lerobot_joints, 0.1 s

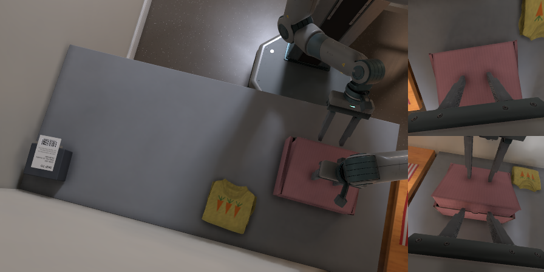R joints 5 -2 -45 124 -26 -97 35, 491 8 115, 64 1 -77, 1 -100 0, 60. L joints 68 14 -83 84 67 -88 -111, 628 12 122, 3 0 -100, 0 -100 0, 60. Torso joints 840. Base. Camera 797 -349 1245, -18 -5 -98, -27 96 0
{"right_j1.pos": 4.7, "right_j2.pos": -2.1, "right_j3.pos": -45.4, "right_j4.pos": 123.8, "right_j5.pos": -25.5, "right_j6.pos": -97.5, "right_j7.pos": 34.6, "right_grip.pos": 47, "left_j1.pos": 68.0, "left_j2.pos": 14.2, "left_j3.pos": -82.9, "left_j4.pos": 83.8, "left_j5.pos": 66.7, "left_j6.pos": -88.3, "left_j7.pos": -111.3, "left_grip.pos": 47, "t1.pos": 839.9, "forward.pos": 0.0, "left.pos": 0.0, "turn_left.pos": 0.0}

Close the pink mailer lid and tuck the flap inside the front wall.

{"right_j1.pos": 4.2, "right_j2.pos": -2.3, "right_j3.pos": -46.0, "right_j4.pos": 125.4, "right_j5.pos": -26.3, "right_j6.pos": -99.0, "right_j7.pos": 34.1, "right_grip.pos": 47, "left_j1.pos": 67.4, "left_j2.pos": 14.1, "left_j3.pos": -83.8, "left_j4.pos": 83.4, "left_j5.pos": 66.2, "left_j6.pos": -87.4, "left_j7.pos": -111.2, "left_grip.pos": 47, "t1.pos": 840.1, "forward.pos": -0.1, "left.pos": 0.1, "turn_left.pos": 0.0}
